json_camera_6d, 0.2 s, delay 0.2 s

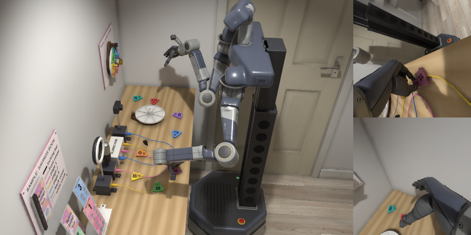R -63 -344 2131, -65 60 47, -1 -62 78, 96, tips 15 -12 123, 21 106 124, 4 106 125, -13 107 122, -28 104 102. L -14 246 1828, -23 44 87, -88 29 -38, 0, tips 15 -35 125, 16 -58 126, 6 -43 73, -10 -40 65, -21 -39 59. Base. Camera 2148, 1 -79 -62
{"right": {"position": [-0.063, -0.344, 2.131], "rotation": [-0.763, -0.501, -0.409, -0.014, -0.619, 0.785], "gripper": 0.096, "thumb": [0.015, -0.012, 0.123], "index": [0.021, 0.106, 0.124], "middle": [0.004, 0.106, 0.125], "ring": [-0.013, 0.107, 0.122], "little": [-0.028, 0.104, 0.102]}, "left": {"position": [-0.014, 0.246, 1.828], "rotation": [0.421, 0.849, -0.318, -0.878, 0.293, -0.379], "gripper": 0.000, "thumb": [0.015, -0.035, 0.125], "index": [0.016, -0.058, 0.126], "middle": [0.006, -0.043, 0.073], "ring": [-0.010, -0.040, 0.065], "little": [-0.021, -0.039, 0.059]}, "base": [0.000, 0.000, 0.000]}

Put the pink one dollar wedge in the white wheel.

{"right": {"position": [-0.063, -0.344, 2.131], "rotation": [-0.763, -0.501, -0.409, -0.015, -0.618, 0.786], "gripper": 0.096, "thumb": [0.015, -0.012, 0.123], "index": [0.021, 0.106, 0.124], "middle": [0.004, 0.106, 0.125], "ring": [-0.013, 0.107, 0.122], "little": [-0.028, 0.104, 0.102]}, "left": {"position": [-0.015, 0.220, 1.816], "rotation": [0.447, 0.838, -0.314, -0.863, 0.310, -0.400], "gripper": 0.000, "thumb": [0.016, -0.046, 0.121], "index": [0.017, -0.048, 0.123], "middle": [0.007, -0.043, 0.069], "ring": [-0.010, -0.040, 0.061], "little": [-0.020, -0.040, 0.054]}, "base": [0.000, 0.000, 0.000]}
